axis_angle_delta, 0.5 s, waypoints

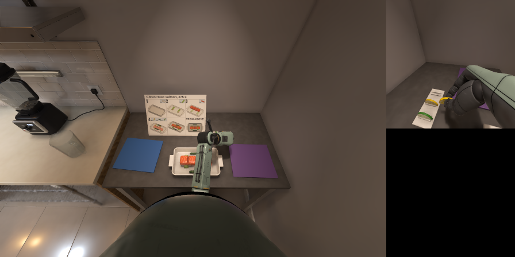R 668 -193 975, 59 -3 -81, -5 -100 0, 0, tips 19 45 149, 22 65 151, 8 54 76, -14 51 67. Base. Head 0 50. Camera 107 0 1724, 64 0 -77, 0 -100 0

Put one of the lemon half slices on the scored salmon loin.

position: -10.6 8.9 -0.3; rotation: 0.04 0.11 -0.99 3.5; gripper: 0.0; thumb: 0.1 0.8 -0.3; index: 0.2 -0.9 -0.3; middle: 0.0 -0.1 0.1; ring: 0.0 -0.1 0.0
base: 0.0 0.0 0.0
head: 0.1 0.0
